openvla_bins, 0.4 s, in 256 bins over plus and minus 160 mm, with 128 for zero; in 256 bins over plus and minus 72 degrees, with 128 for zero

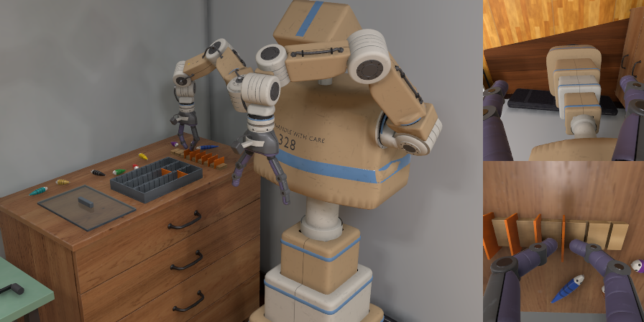R -207 -58 2277, 1 93 38, -76 -24 60, 13, tips 0 -15 146, 0 15 147. L 43 65 1323, 1 93 38, -76 -24 61, 126, tips 0 75 146, 0 -74 147. Base. Camera 856, 0 -93 -38

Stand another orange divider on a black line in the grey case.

128 132 130 128 128 128 28 128 128 128 128 128 128 128 128 128 128 128 128 255 128 128 128 128 128 128 128 128 128
